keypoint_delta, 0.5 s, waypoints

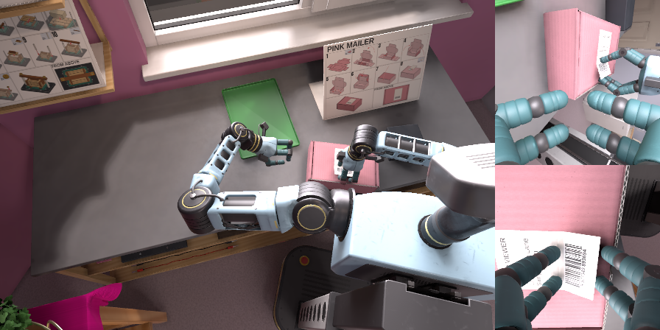R 334 1084 477, 0 100 0, -11 0 -99, 41, tips 19 -25 131, 19 32 131, -19 25 131, -19 -25 131. L 134 1040 509, 82 56 -7, 56 -83 -6, 15, tips 19 16 109, 19 -16 109, -19 -16 109, -19 16 109. Base. Camera 1956, -1 91 42, 100 1 0

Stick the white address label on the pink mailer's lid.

R500501494501501511498500486t500486500i500500501m500507500r500490500 L500500501497504499502497499t500500500i500500500m500500500r500500500 B500500500
